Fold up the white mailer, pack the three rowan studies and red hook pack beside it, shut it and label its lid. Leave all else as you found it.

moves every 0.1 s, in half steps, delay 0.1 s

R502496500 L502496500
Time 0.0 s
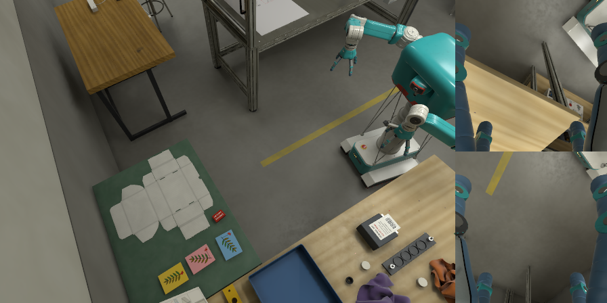C559 R637791561499600500531500405126t500427623i572500623m500572623r428500623e660769621 L679804437501600501470500595126t500573623i573500623m500427623r427500623e740775409

R502492500 L502492500
R504482501e502486500 L502482500e500492502
R504470501e504472501 L503468503e500480502
R504456501500500502500e504460501 L503456503e500468502
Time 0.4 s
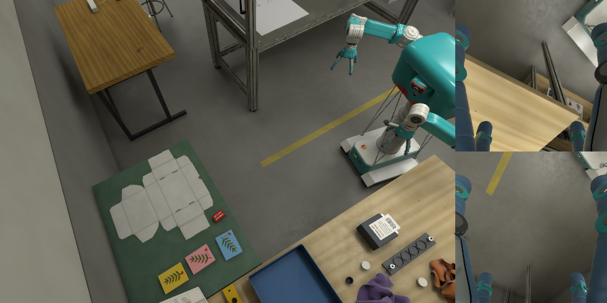C559 R637787561499600500531500405126t500427623i572500623m500572623r428500623e661766621 L679800437501600501470500595126t500573623i573500623m500427623r427500623e739773409

R502448500e505454497 L502448500e499460504
R502444500e505452495 L502446499e501456504
R502450500e505456497 L502450500e501460504
R502460500e504462499 L501460502e501464502
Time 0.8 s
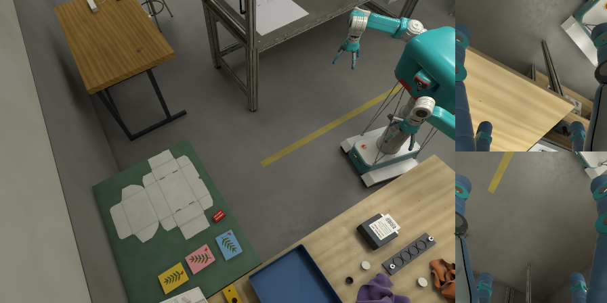C559 R637776561499600500531500405126t500427623i572500623m500572623r428500623e662756620 L679790437501600501470500595126t500573623i573500623m500427623r427500623e739764410

R502462500e502464499 L502460500e501466502
R502458500e502462499 L502458500e501464502
R502456500e502460499 L502458500e501462502
R501458502e502460500 L502458500e501462502
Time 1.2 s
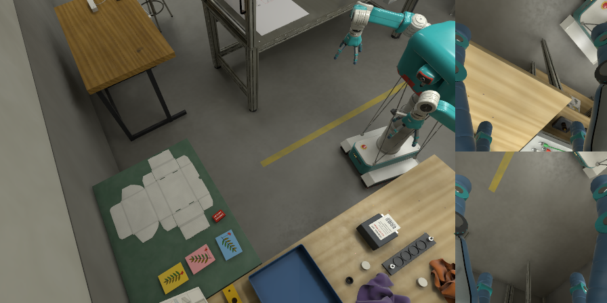C559 R637767561499600500531500405126t500427623i572500623m500572623r428500623e663747620 L679781437501600501470500595126t500573623i573500623m500427623r427500623e739755411

R501456502e502458499 L502454500e501458502
R500458500e502460499 L500458500e501462502
R502460500e502462499 L502460500e500464502
R502462500e502464500 L502462500e500466500
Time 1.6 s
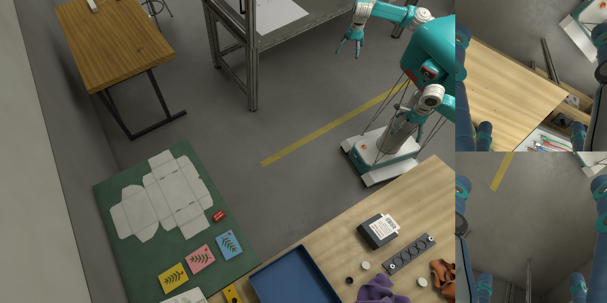C559 R637759561499600500531500405126t500427623i572500623m500572623r428500623e663738620 L679772437501600501470500595126t500573623i573500623m500427623r427500623e739747411

R502464500e502464500 L501464502e502466500
R502472500e501470502 L501472502e502470500
R502484500e500484502 Le502484499
R502494500e500492502
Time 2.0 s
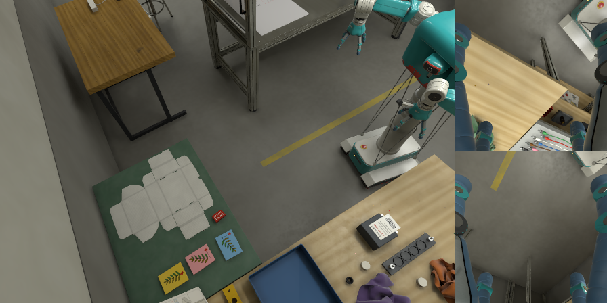C559 R637754561499600500531500405126t500427623i572500623m500572623r428500623e663732620 L679767437501600501470500595126t500573623i573500623m500427623r427500623e740741411

hold
hold
L502494500
R502496500t500502500i499500500m500499500r501500500 Lt500498500i498500500m500502500r502500500
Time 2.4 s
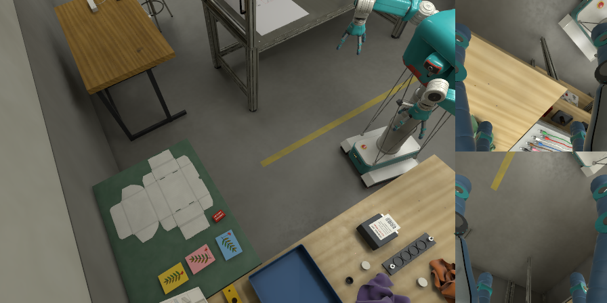C559 R637754561499600500531500405126t500427623i572500623m500572623r428500623e663732620 L679767437501600501470500595126t500573623i573500623m500427623r427500623e740741411

R502526492492506498500t500510500i490500500m500490500r510500500e499508512 Lt500490500i490500500m500510500r510500500
R501570480484512496500t500512500i488500500m500488500r512500500e503514532 Lt500488500i488500500m500512500r512500500
R499596477479516495500t500511500i489500500m500489500r511500500e500532535 Lt500489500i489500500m500511500r511500500
R502598476476516496500t500508499i490500499m500490499r510500499e498552534 Lt500492500i489500500m500511500r511500500
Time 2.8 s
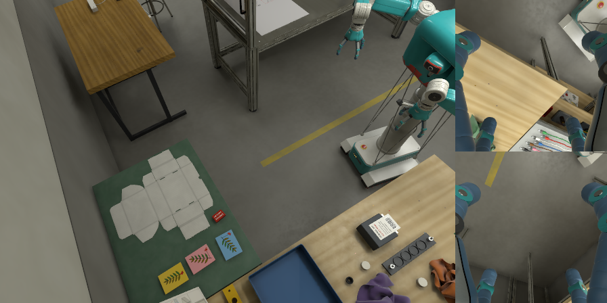C559 R636767557501599490524490403109t500439623i561500624m500561624r439500624e664736625 L679767437501600501470500595109t500561623i561500623m500439623r439500623e740741411

R502600474476516496500t500506500i489500500m500489500r511500500 Lt500494500i489500500m500511500r511500500
R501600471476518496500t500505500i489500500m500489500r511500500 Lt500495500i489500500m500511500r511500500
R501598471478518497500t500505500i488500500m500488500r512500500 Lt500495500i489500500m500511500r511500500
R502600474478516497500t500506500i489500500m500489500r511500500 Lt500494500i489500500m500511500r511500500
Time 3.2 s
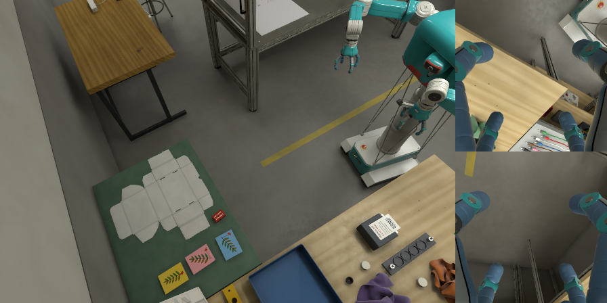C559 R636789550501596473510473404090t500446623i549500623m500549623r451500623e663750630 L679767437501600501470500595091t500554624i549500623m500451623r451500623e740741411

R502600474476516496500t500507500i489500500m500489500r511500500 Lt500493500i489500500m500511500r511500500
R502598474476516496500t500508500i488500500m500488500r512500500 Lt500492500i488500500m500512500r512500500
R502568482484512498500t500509500i488500500m500488500r512500500 Lt500491500i488500500m500512500r512500500
R502524492t500509500i488500500m500488500r512500500 Lt500491500i488500500m500512500r512500500
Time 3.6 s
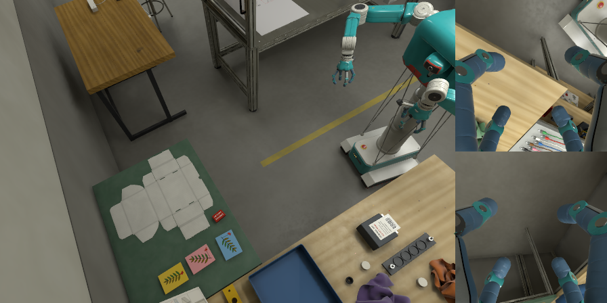C559 R636809544500591458499458409068t500455623i536500624m500536624r464500624e665764633 L679767437501600501470500595069t500545624i537500624m500463624r463500624e740741411

Rt500512500i487500500m500487500r513500500 Lt500489500i487500500m500513500r513500500
Rt500512500i487500500m500487500r513500500 Lt500488500i487500500m500513500r513500500
Rt500512500i487500500m500487500r513500500 Lt500487500i487500500m500513500r513500500
Rt500513500i494500500m500494500r506500500 Lt500487499i494500499m500506499r507500499
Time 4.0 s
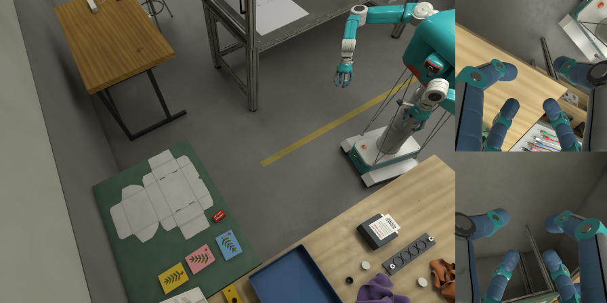C559 R636810544500591458499458409041t500468623i523500624m500523624r477500624e665765633 L679767437501600501470500595041t500532624i523500624m500477624r477500624e740741411

Rt500513499i494500499m500494499r506500499 L502496500t500487499i494500499m500506499r506500499
R503494503t500508500 L504494501t500495499i496500498m500504498r504500498
Rt500507497i485500494m500485494r515500494 Lt500493497i484500494m500516494r515500494
Rt500504500i499500500m500499500r501500500 Lt500496500i499500500m500501500r501500500
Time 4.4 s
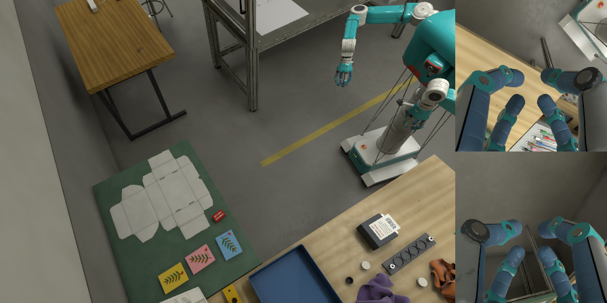C559 R636809544500591458499458409022t500480623i516500622m500516622r484500622e665764633 L679767437501600501470500595023t500521622i515500622m500485622r485500622e740741411

Rt500507497i491500496m500491496r509500496 Lt500497501
Rt500498501i506500502m500506502r494500502 Lt500499502i506500503m500494503
Rt500499501 Lt500498499i496500499m500504499r504500499
Rt500499502 L501498504502500500500t500500501i501500501m500499501r498500501
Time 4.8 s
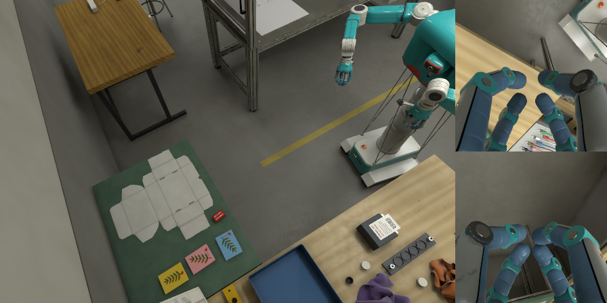C559 R636809544500591458499458409018t500482622i514500622m500514622r486500622e665764633 L679767437501600501470500595020t500518623i515500623m500485623r485500622e740741411

Rt500501501 L500502510506502501500t500499500
Ri501500501m500501501r499500501 L498506518510504502500r497500501
L496510526516506502500e498508500
L493512535522506503500e500510498
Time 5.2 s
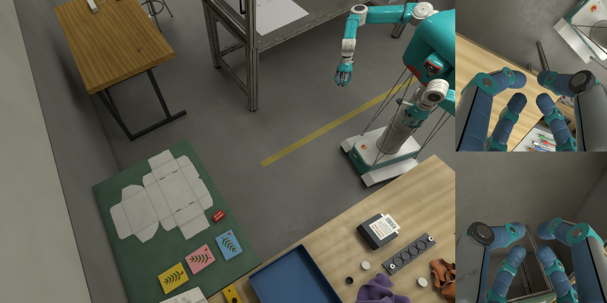C559 R636809544500591458499458409020t500483623i517500623m500517623r483500623e665764633 L678769441500600508473492596020t500517623i516500623m500484623r484500623e740742411

L491514545528506505500i501500500m500499500e500510498
L491514553532506506500e503514497
L490514559536506505500e500516498
L490510567544504507500e505518495
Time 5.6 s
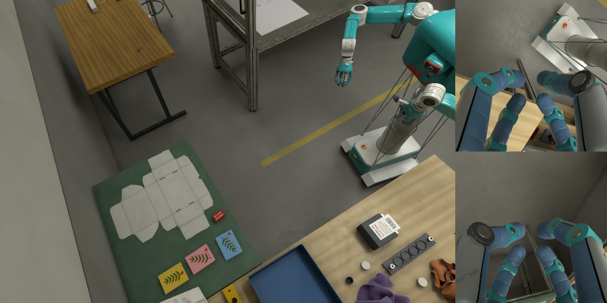C559 R636809544500591458499458409020t500483623i517500623m500517623r483500623e665764633 L675772453497595531478469592020t500517623i517500623m500483623r484500623e740745411

L489504571548500506500e505522495
Re500500500 L486496573552498507500e503522497
L484490574556494506500e505524495
Re500500500 L480482571559490504500e505526495
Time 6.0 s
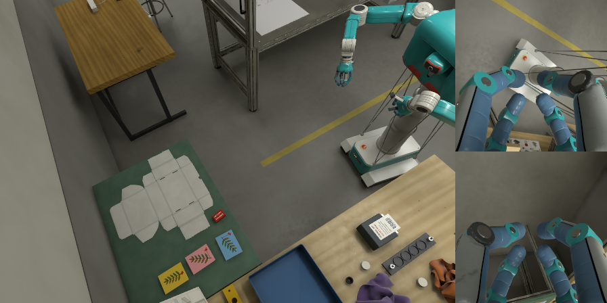C559 R636809544500591458499458409020t500483623i517500623m500517623r483500623e665764633 L672772469492576565478436573021t500517623i517500623m500483623r484500623e740749410

L474474564561484503500e507528496
L468468554564476499500e507530496
L459462539565470497500e512530495
L451464523565464495500e509532496
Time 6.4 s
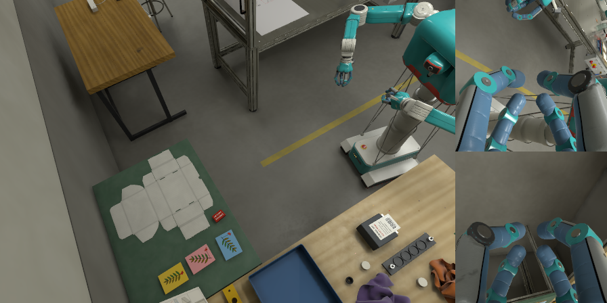C559 R636809544500591458499458409020t500483623i517500623m500517623r483500623e665764633 L664765482479539590469410532021t500517623i517500623m500483623r484500623e741755409

L445472507562458490500e509530496
L443488496558454483500e514530495
L451510500549456477500e509526498
L475544527534462471500e502514500
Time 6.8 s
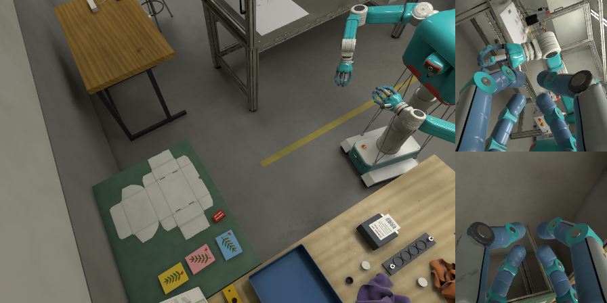C559 R636809544500591458499458409020t500483623i517500623m500517623r483500623e665764633 L651762482451505587456412480021t500517623i517500623m500483623r484500623e743761409

L503574556518470467500e498502501
L511576556508472467500e493492502
L486554517506462466500
L450528467510448466500
